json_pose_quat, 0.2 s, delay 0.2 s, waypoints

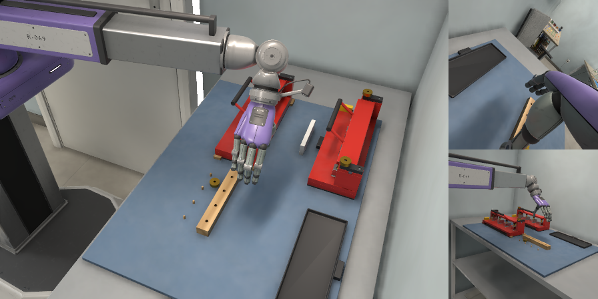R 777 80 151, 0 1 -100, 14 -99 -1, 93, tips 15 -14 120, 21 108 117, 4 109 121, -12 110 117, -28 106 96. Base. Camera 1004 -539 820, -33 64 -69, 89 46 0
{"arm": {"position": [0.777, 0.080, 0.151], "rotation": [0.003, -0.998, -0.070, -0.001], "gripper": 0.093, "thumb": [0.015, -0.014, 0.120], "index": [0.021, 0.108, 0.117], "middle": [0.004, 0.109, 0.121], "ring": [-0.012, 0.110, 0.117], "little": [-0.028, 0.106, 0.096]}, "base": [0.000, 0.000, 0.000]}

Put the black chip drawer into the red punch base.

{"arm": {"position": [0.777, 0.079, 0.151], "index": [0.022, 0.108, 0.117], "ring": [-0.012, 0.110, 0.118]}, "base": [0.029, -0.107, -0.002]}
